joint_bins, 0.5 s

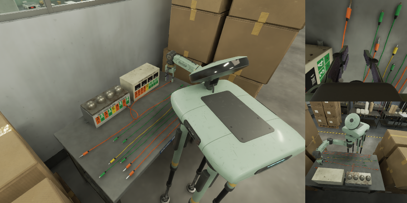R joints 55 105 -81 83 99 -100 84, 786 -127 106, 4 -6 -100, -81 -59 0, 44. Torso joints 581. Base. Camera -331 499 952, 69 -28 -67, -36 -93 3

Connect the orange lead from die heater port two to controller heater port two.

91 118 111 42 106 130 127 93 128 128 128 128
